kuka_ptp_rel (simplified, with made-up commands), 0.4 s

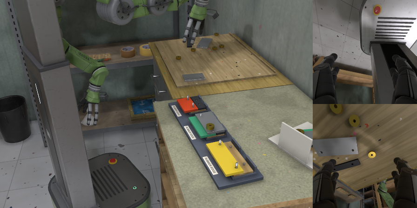R joints -9 12 63 26 139 138 -76, 552 -72 944, -14 17 -97, -80 -59 1, 126, tips 18 -77 146, 18 77 145, -18 77 145, -18 -76 145. L joints -6 -24 -3 73 158 84 -110, 59 189 552, -42 0 -91, 0 -100 0, 126, tips 18 74 147, 18 -74 147, -18 -74 147, -18 74 147. Torso joints 751. Base. Camera -379 -1274 1465, 44 74 -50, 84 -53 -5

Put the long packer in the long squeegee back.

R: PTP_REL {A1 -6.84, A2 17.61, A3 -16.58, A4 -6.60, A5 4.80, A6 -6.54, A7 -2.67}
L: PTP_REL {A1 -0.15, A2 -0.08, A3 0.00, A4 0.08, A5 0.07, A6 -0.05, A7 0.14}
